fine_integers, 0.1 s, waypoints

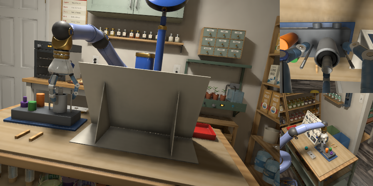R 611 28 124, 0 -1 -100, 13 99 -1, 79, tips 0 -48 147, 41 23 147, -41 24 147. Base. Camera 1144 658 313, -87 -45 -18, -47 88 11
61072,2770,12402,2044,31349,-147,7886,0,-4766,14667,4101,2327,14683,-4099,2397,14651,0,0,0

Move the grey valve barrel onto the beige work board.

61069,2777,11545,2053,31319,-126,7952,0,-4784,14664,4092,2291,14687,-4130,2438,14640,2,2,3
